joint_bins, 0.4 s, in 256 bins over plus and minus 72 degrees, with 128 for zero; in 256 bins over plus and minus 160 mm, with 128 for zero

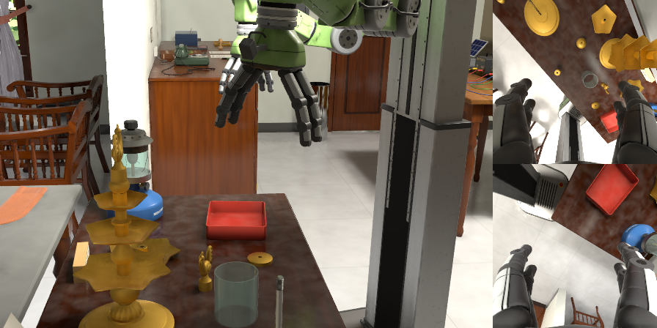R joints 2 -62 93 87 116 158 91, 347 -186 318, 3 7 -100, 94 35 5, 126, tips 18 -74 147, 18 74 147, -18 74 147, -18 -74 147. L joints 40 52 34 26 129 140 -142, 563 581 409, 6 -1 -100, 65 -76 5, 126, tips 18 74 147, 18 -74 147, -18 -74 147, -18 74 147. Torso joints 816. Base. Camera 871 1422 633, -30 -91 -30, -95 31 1

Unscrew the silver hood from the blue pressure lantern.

128 127 128 129 128 128 128 255 128 128 128 128 128 128 128 128 128 128 128 128 128 128 128 128 128 128 128 255 128 128 128 128 128 128 128 128 128 128 128 128 128 135 125 124
